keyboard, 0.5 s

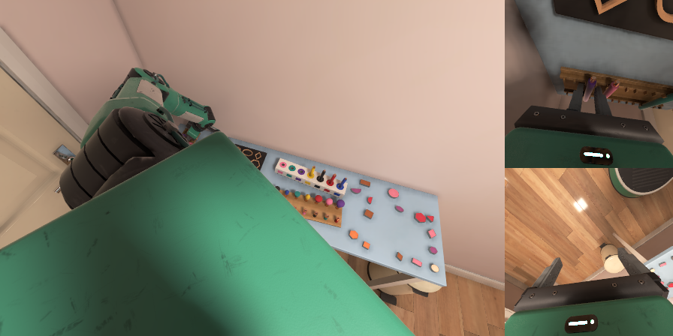R 624 608 -293, 0 100 0, -62 0 79, 110. L -315 837 730, -54 82 19, -33 0 -94, 22. Base. Head 52 57. Camera 864, 0 84 54, 100 0 0

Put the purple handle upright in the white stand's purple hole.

L> a1 r1 x22
